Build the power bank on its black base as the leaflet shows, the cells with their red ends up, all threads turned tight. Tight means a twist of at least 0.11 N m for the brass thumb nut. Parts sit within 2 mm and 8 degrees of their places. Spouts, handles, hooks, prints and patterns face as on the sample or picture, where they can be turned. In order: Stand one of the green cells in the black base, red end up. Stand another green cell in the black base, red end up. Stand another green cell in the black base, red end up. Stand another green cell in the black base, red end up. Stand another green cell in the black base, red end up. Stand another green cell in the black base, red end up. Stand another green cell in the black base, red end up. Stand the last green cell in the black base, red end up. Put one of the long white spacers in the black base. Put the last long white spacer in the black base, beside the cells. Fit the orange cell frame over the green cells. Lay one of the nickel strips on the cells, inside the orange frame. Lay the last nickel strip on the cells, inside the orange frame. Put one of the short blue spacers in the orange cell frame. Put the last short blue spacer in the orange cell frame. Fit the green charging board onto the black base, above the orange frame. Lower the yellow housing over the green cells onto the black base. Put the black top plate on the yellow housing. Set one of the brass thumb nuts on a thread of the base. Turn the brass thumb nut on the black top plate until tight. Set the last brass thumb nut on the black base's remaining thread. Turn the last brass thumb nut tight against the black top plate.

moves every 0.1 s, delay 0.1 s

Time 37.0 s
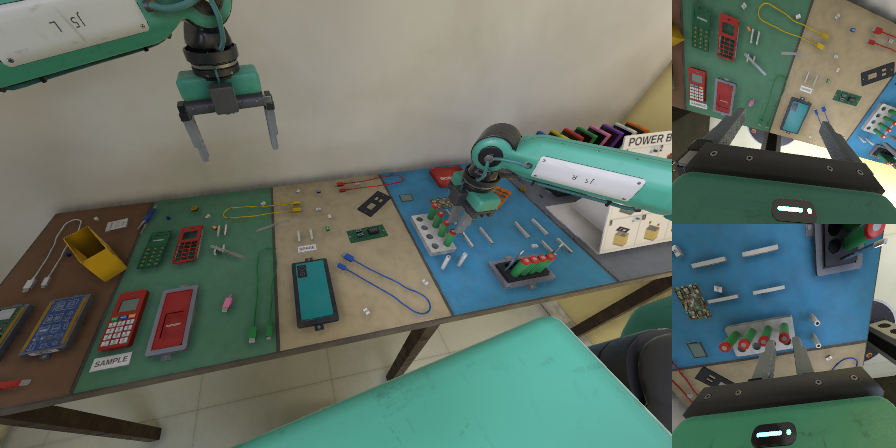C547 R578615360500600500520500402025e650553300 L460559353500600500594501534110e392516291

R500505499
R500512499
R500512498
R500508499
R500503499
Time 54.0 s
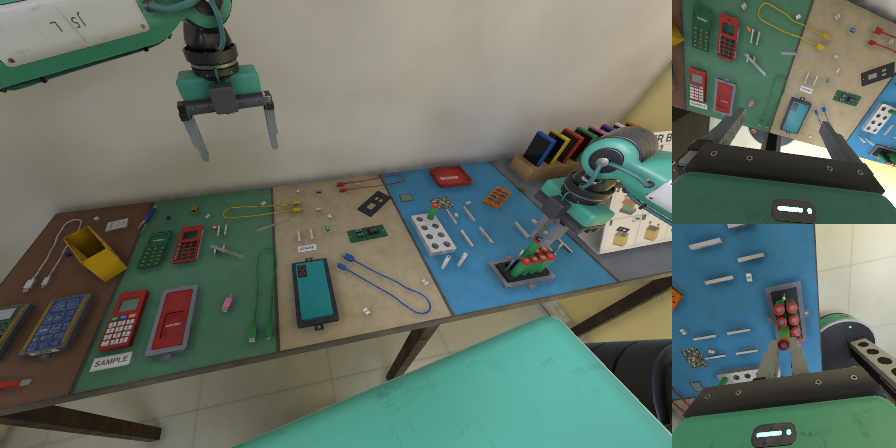C547 R617609343501600500520500402017e660563260 L459559354500600500594501534110e392516291

R499507499
hold
hold
R499499499
hold
R499502499501500501500
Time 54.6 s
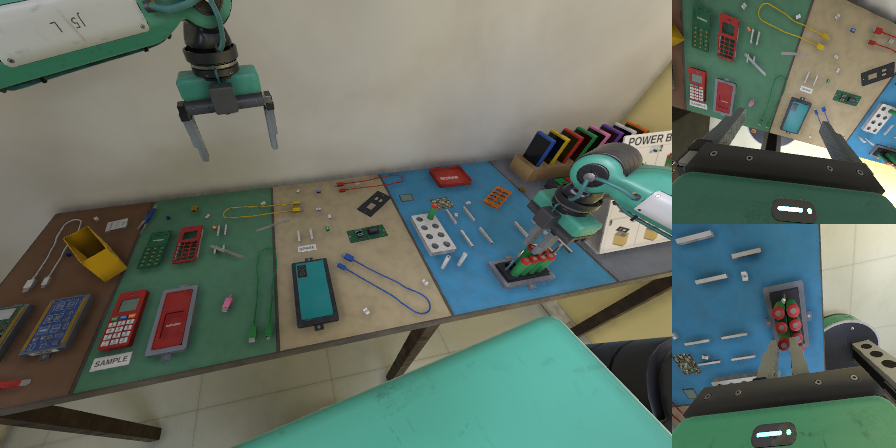C547 R617614343501600500520500402017e660563260 L459559354500600500594501534110e392516291

R499505499
R500505499501500501500
R500504499
hold
R499500498
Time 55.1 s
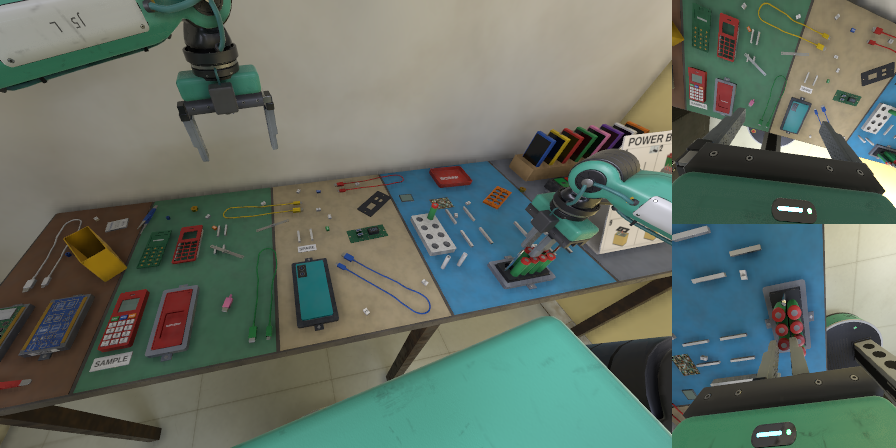C547 R617617343499600502520502402017e660563259 L459559354500600500594501534110e392516291

hold
hold
R500499499500500500510
R500499499500500500508
hold
hold
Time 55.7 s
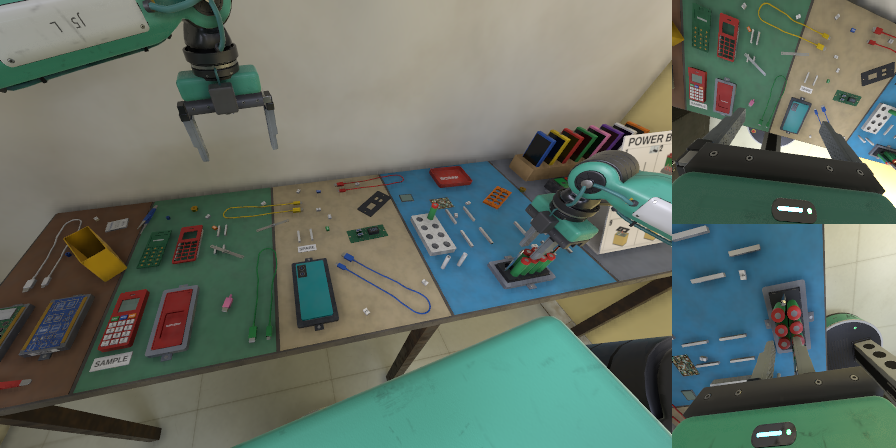C547 R617617343499600502520502402025e660562259 L459559354500600500594501534110e392516291

R499497499
R499488499
R497479500e499504506
R488477510
R477481521
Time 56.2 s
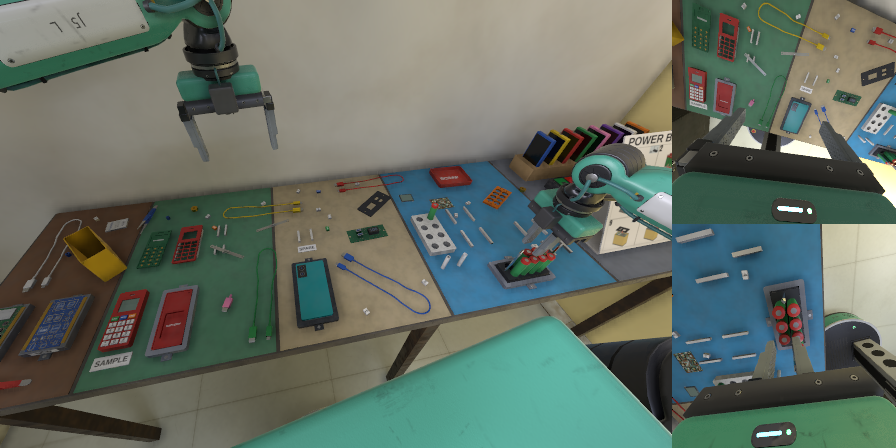C547 R617613343499600502520502402025e660563259 L459559354500600500594501534110e392516291

R469489530
R464496534
R462499534499499499500
R462499534
R463498534
